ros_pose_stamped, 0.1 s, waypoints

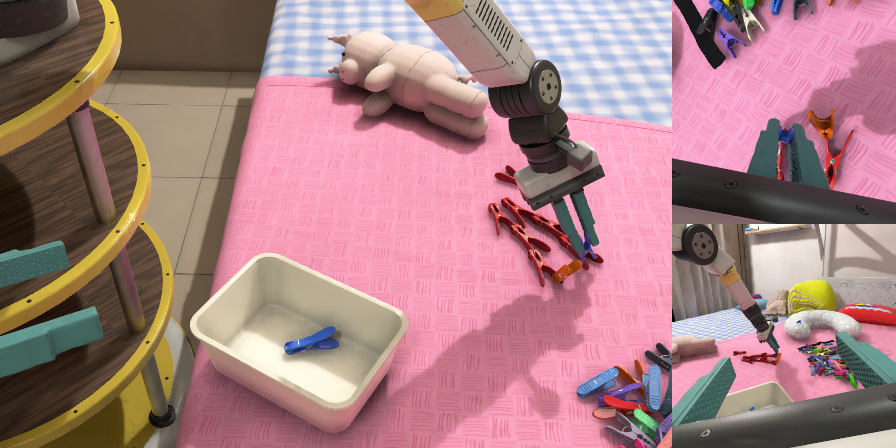R 516 -13 880, 23 97 -7, 95 -21 22, 110. L 635 687 573, 46 19 -87, -45 -79 -41, 13. Camera 952 -124 1298, -55 51 -66, 68 73 0
right_pose: {position: {x: 0.5159, y: -0.0134, z: 0.8803}, orientation: {x: -0.520, y: -0.515, z: -0.577, w: 0.363}}
right_gripper: {position: 0.1100}
left_pose: {position: {x: 0.6346, y: 0.6867, z: 0.5731}, orientation: {x: -0.925, y: 0.280, z: -0.201, w: 0.161}}
left_gripper: {position: 0.0130}

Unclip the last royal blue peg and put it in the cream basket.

right_pose: {position: {x: 0.5156, y: -0.0132, z: 0.8804}, orientation: {x: -0.520, y: -0.515, z: -0.577, w: 0.362}}
left_pose: {position: {x: 0.6349, y: 0.6867, z: 0.6113}, orientation: {x: -0.925, y: 0.281, z: -0.199, w: 0.160}}
left_gripper: {position: 0.0091}
